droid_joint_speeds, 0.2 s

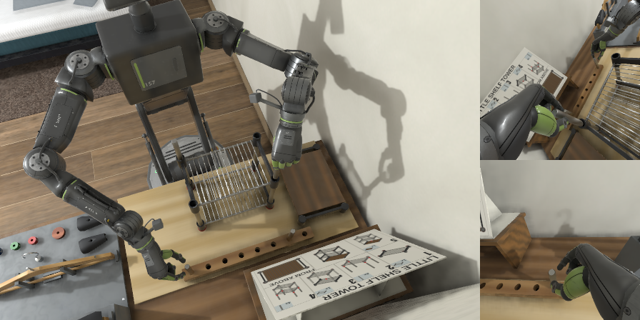R joints 76 41 -96 77 50 -27 95, 662 -163 136, 20 59 -78, 94 -34 -1, 13, tips 15 27 124, 16 67 125, 6 44 73, -9 40 65, -21 39 59. L joints 78 43 -46 92 75 -89 5, 552 206 370, 0 1 -100, -82 58 1, 4, tips 16 -34 124, 15 -60 126, 7 -45 64, -10 -43 56, -21 -40 53. Torso joints 459. Base. Camera 916 -64 1208, -44 18 -88, 40 92 -1

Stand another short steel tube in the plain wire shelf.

[-0.12, -0.14, 0.05, -0.15, -0.13, 0.04, 0.07, 0.83, -0.005, -0.043, 0.008, -0.005, 0.036, 0.008, -0.001, 0.000, 0.013, 0.001, 0.000, 0.012, -0.005, 0.000, 0.013, -0.05, 0.01, 0.00, 0.04, -0.02, 0.03, 0.01, 1.00, 0.000, 0.000, 0.000, 0.000, 0.000, 0.000, 0.000, 0.000, 0.000, 0.000, 0.000, 0.000, 0.000, 0.000, 0.000, 0.000, 0.000, 0.000, 0.00]
